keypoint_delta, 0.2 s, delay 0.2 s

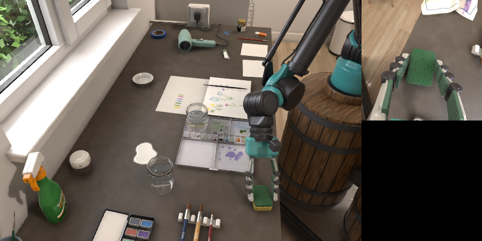R 215 731 519, 1 76 -65, -100 0 -1, 53. Camera 764, -2 66 76, 100 2 0

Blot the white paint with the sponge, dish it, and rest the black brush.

R499500500481500500521500501
